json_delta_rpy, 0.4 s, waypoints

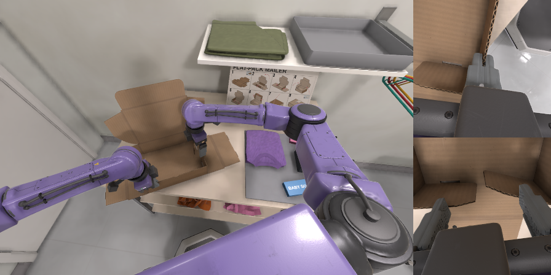R 503 -120 870, 1 0 -100, 99 16 1, 93. L 397 90 855, 2 -14 -99, -100 0 -2, 2. Base. Head -20 54. Camera 114 -25 1470, 56 -20 -81, -34 -94 0

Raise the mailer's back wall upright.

{"right": {"position": {"x": 1.5, "y": 0.9, "z": -16.2}, "rotation": {"roll": 0.1, "pitch": 0.5, "yaw": -0.1}, "grip": 1.00}, "left": {"position": {"x": 0.3, "y": 0.0, "z": -10.9}, "rotation": {"roll": 0.3, "pitch": 0.9, "yaw": 1.3}, "grip": 0.00}, "head": {"pan": -0.1, "tilt": -0.1}}
